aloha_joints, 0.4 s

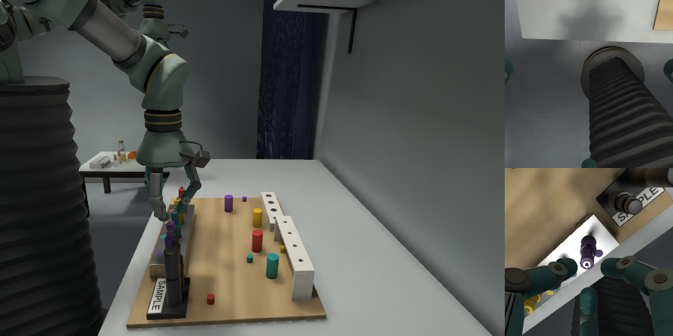R joints 20 104 -51 119 106 -68 -126, 269 -521 138, 0 0 -100, -97 24 0, 27, tips 0 -21 147, 18 11 147, -19 11 147. L joints 106 10 -85 92 -114 119 -46, 452 -25 360, 0 0 -100, 0 -100 0, 142, tips 0 82 147, 71 -41 147, -71 -41 147. Torso joints 480. Base. Camera 76 -1011 400, 58 74 -33, 79 -61 4
[1.850, 0.169, -1.489, 1.608, -1.994, 2.077, -0.807, 1.00, 0.000, 0.082, 0.147, 0.071, -0.041, 0.147, -0.071, -0.041, 0.147, 0.357, 1.819, -0.881, 2.082, 1.850, -1.181, -2.202, 0.19, 0.000, -0.021, 0.147, 0.018, 0.011, 0.147, -0.019, 0.011, 0.147, 0.480, 0.000, 0.000, 0.000]

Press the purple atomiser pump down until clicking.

[1.850, 0.169, -1.489, 1.607, -1.994, 2.077, -0.807, 1.00, 0.000, 0.082, 0.147, 0.071, -0.041, 0.147, -0.071, -0.041, 0.147, 0.340, 1.777, -0.909, 2.059, 1.789, -1.149, -2.195, 0.19, 0.000, -0.021, 0.147, 0.019, 0.011, 0.147, -0.019, 0.011, 0.147, 0.480, 0.000, 0.000, 0.000]
